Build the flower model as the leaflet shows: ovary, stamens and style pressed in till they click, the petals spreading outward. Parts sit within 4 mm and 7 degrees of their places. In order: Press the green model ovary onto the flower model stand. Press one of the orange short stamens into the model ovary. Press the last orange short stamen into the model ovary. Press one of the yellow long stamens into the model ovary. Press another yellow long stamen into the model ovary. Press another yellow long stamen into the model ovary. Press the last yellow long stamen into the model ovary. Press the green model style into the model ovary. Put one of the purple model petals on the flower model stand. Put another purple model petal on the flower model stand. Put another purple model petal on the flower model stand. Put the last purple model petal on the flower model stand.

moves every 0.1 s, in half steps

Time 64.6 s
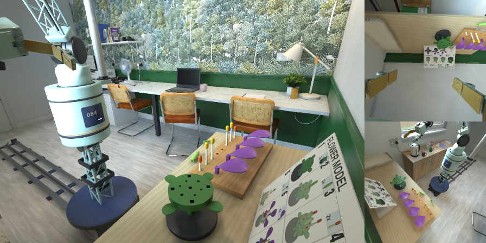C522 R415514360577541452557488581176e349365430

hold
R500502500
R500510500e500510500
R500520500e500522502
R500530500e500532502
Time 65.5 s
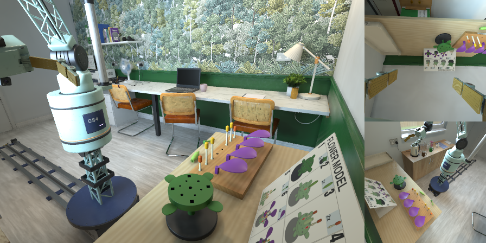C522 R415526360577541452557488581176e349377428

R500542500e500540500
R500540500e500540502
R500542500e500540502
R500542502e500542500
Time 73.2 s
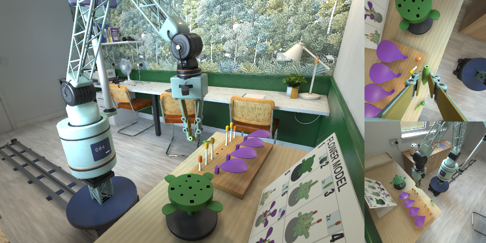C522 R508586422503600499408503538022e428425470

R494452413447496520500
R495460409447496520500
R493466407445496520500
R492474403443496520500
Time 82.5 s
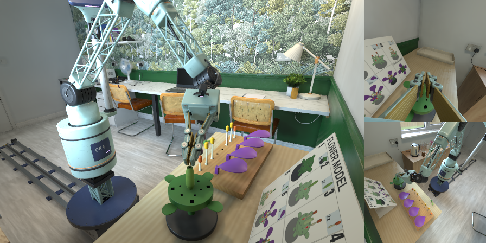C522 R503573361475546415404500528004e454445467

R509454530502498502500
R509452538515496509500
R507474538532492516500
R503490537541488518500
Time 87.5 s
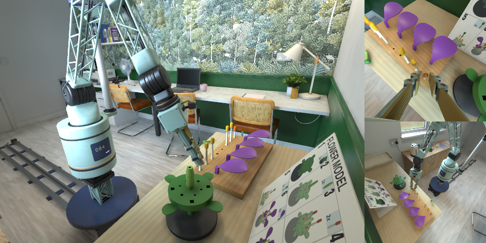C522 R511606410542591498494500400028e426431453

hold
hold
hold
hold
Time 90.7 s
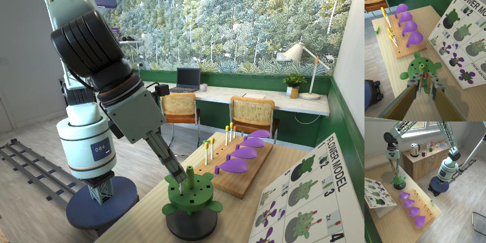C522 R494578351539591516537500407014e407440423

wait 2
R500500502
R500502502
R500504502
R500506500
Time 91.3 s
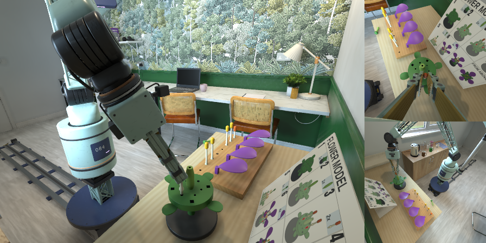C522 R493579351539591516537500407014e407440423

R500508500
R500512500
hold
R500504500
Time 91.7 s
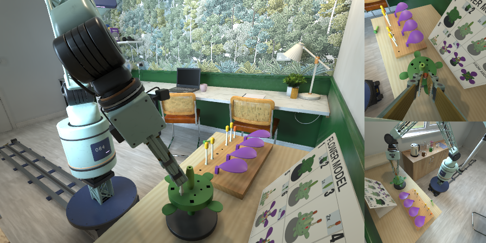C522 R494581351539591516537500407014e408441422

hold
hold
R500506500
R500514500
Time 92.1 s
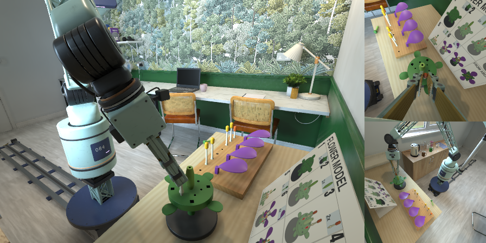C522 R493581351539591516537500407014e408441422

R500518500
R500516500
R500514500
R500518500
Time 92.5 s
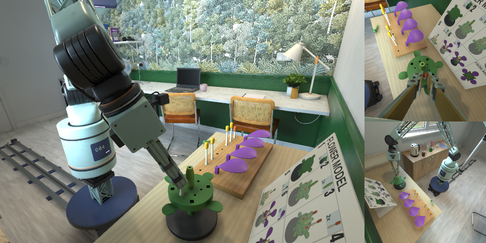C522 R493583351539591516537500407014e408442421

hold
hold
R500508502
R500502502
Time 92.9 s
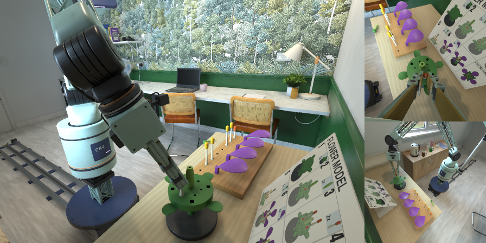C522 R493583351540590516537500407014e408442421

R500500502
hold
hold
R500500500500500502514
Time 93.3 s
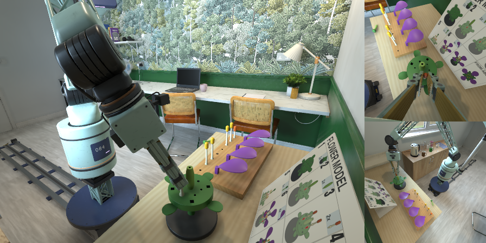C522 R494583351539591516537500407014e408442421

hold
hold
R500500500500500500500
hold
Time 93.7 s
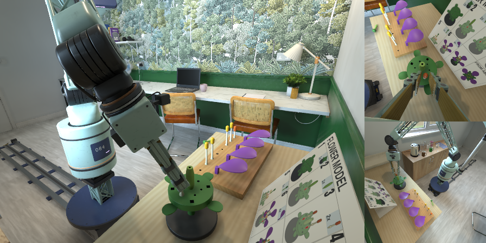C522 R494583351539591516537500407029e408442422

hold
R496484499
R490458498
R491432506500504500500
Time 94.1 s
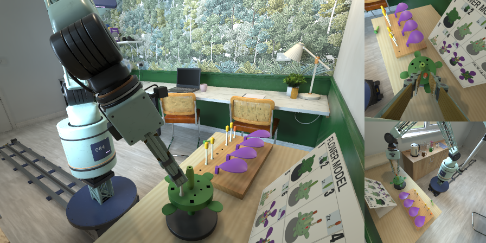C522 R492577351539591515536500407029e407440423

R499418524500510500500
R513420549500514500500
R529438573500518500500
R540460587502520500500
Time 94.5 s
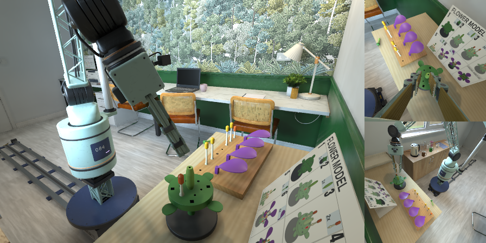C522 R496562363541591510525499403029e403428436

R543472594502520502500
R543480594500520502500
R547488594500520500500
R547494594502520500500
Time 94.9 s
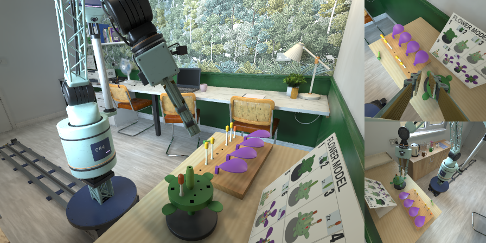C522 R506559383541591503509499400029e404419453

R549498595502522500500
R549500595502524500500
R549502595502524498500
R550506593502522498500
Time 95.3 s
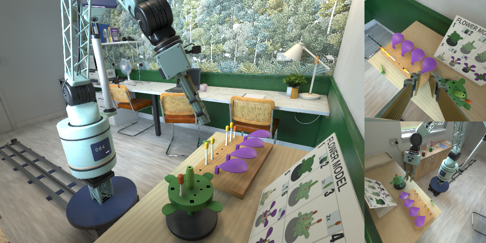C522 R517559404541591496490500401029e407415468

R548508593502522500500
R548512591500524500500
R547512584500522498500
R542512579502520498500
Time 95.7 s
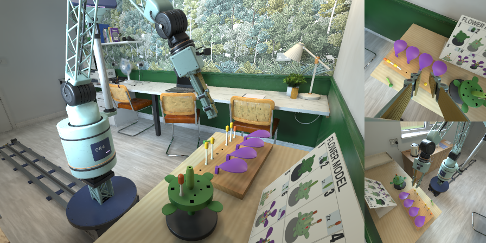C522 R527562423540591488473499404029e411413480

R539512573502520500500
R538514570502518500500
R538516566500518498500
R537518564500518498500
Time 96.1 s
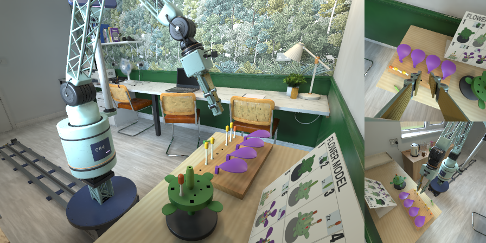C522 R535565438538591482459499409029e417414488

R536518566502516500500
R536520566502516500500
R538524568500518498500
R541526571500518498500
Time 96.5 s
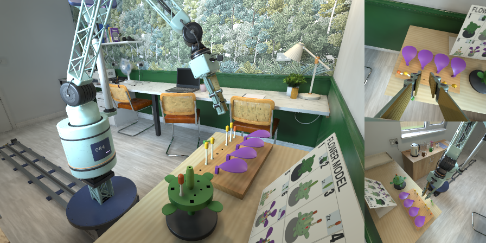C522 R543569453535591477447499415029e425416495

R545530576500520500500
R550538579500520500500
R550544581500520498500
R549550576500520498500
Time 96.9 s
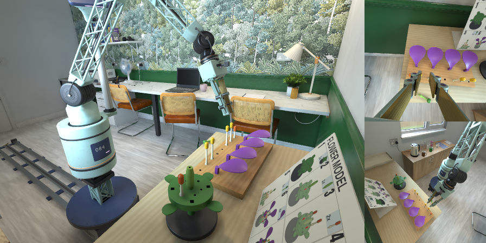C522 R554578470531591472434499425029e438423505

R549558574500520498500
R546564560500518498500
R537566542500514498500
R524560523502510498500
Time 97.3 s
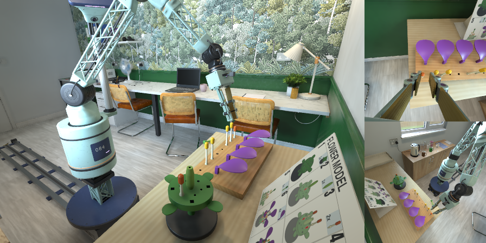C522 R563592482526591468425499434029e453433513

R515548509502506498500
R504530499
R500512498500500498500
R498502498
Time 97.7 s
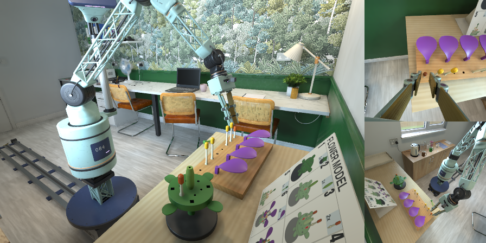C522 R564597482526591467423499436029e458438514

hold
hold
hold
R503516496
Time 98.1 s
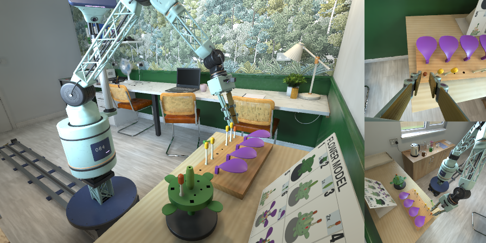C522 R564597482526591468423500436029e458438513

R505530493500500498500
R507536493
R505528495
R505522497
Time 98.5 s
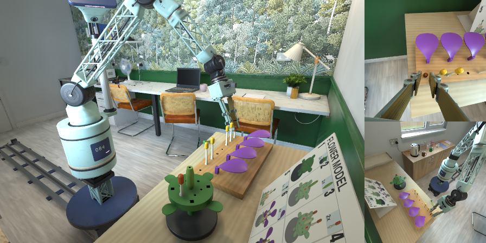C522 R565605481527591468423500436029e461441512

R503516496
R500506498
R500502500
hold
hold
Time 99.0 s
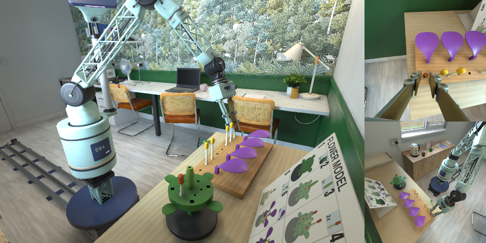C522 R566606480527591468423500436029e463443512

R500500500500500500472
hold
hold
hold
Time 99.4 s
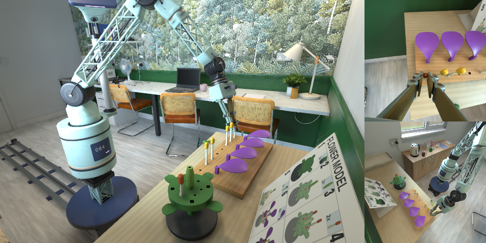C522 R566606480527591468423500436014e463443512

hold
hold
R500490500
R500472500
R498446498502502500500
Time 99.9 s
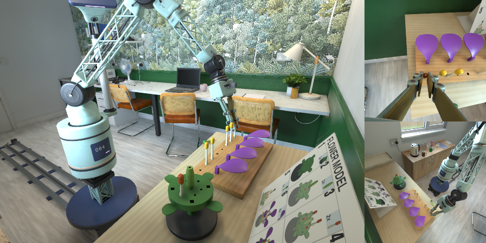C522 R566602480527591468423500436014e461441512

R497424495502506502500
R494406487500510502500
R488400477500514502500
R482400464500516502500
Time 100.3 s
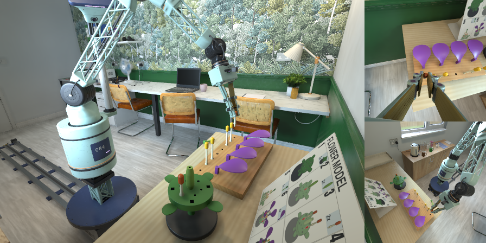C522 R564584478525591467419501441014e452433512

R478404455500516502500
R474412444500516502500
R468420433498518502500
R463426426498520502500
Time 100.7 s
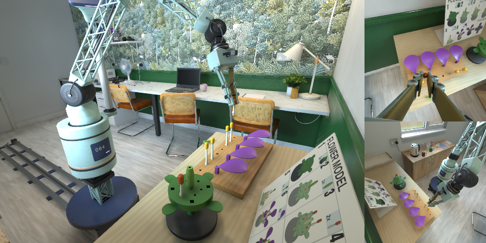C522 R557563464520591464412501452014e441425508

R460432421498520502500
R459442417498520502500
R458450413498520502500
R455458406498520502500
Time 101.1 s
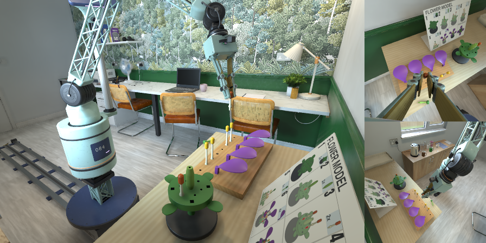C522 R548550446515591462406501465014e433420501

R453464404498520502500
R453470404498520502500
R451476403498522502500
R452482401496522501500
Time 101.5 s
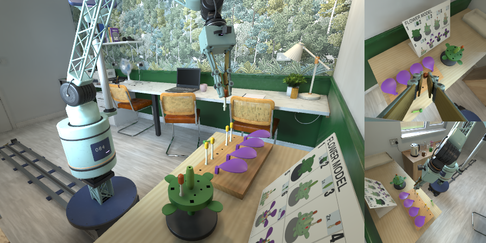C522 R538544425509591461402501480014e428418493

R450488401496520501500
R450496401497520504500
R450502401498520502500
R452510401496520501500
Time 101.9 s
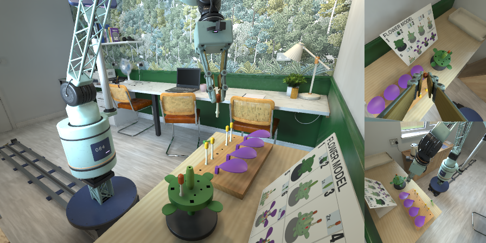C522 R527543404503592460400501494014e426419484

R451516403496520501500
R453528404496518501500
R453536406496518501500
R456546412496518501500
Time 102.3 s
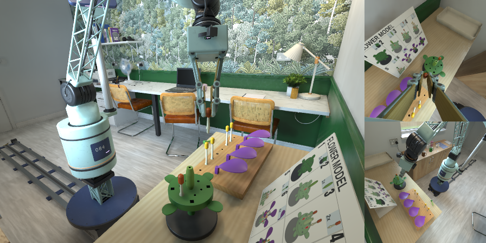C522 R517549383497591459400500508014e427423473

R460560419498516502500
R467572429498514500500
R472582444496514499500
R481584462496512499500
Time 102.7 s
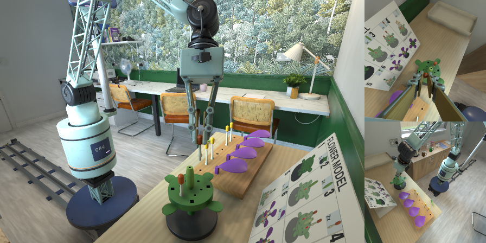C522 R510565369492591460402500520014e431430462

R490578480496510499500
R495562493498506500500
R500546500
R502528500500500500500
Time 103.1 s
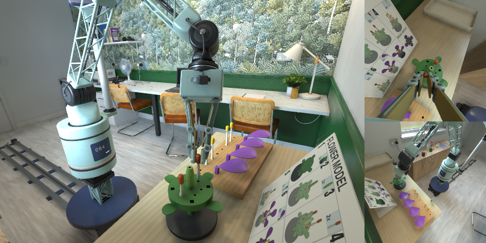C522 R509578367490591459403500523014e436435458

hold
R500502502
hold
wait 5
R500502500
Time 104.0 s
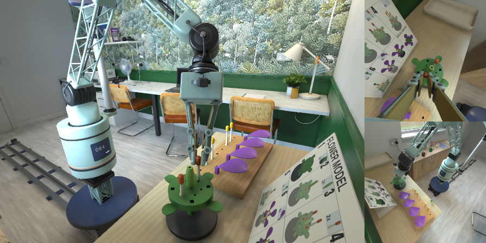C522 R509578367490591460403500523014e436436457

R498508500
R498514500
R500512500
hold
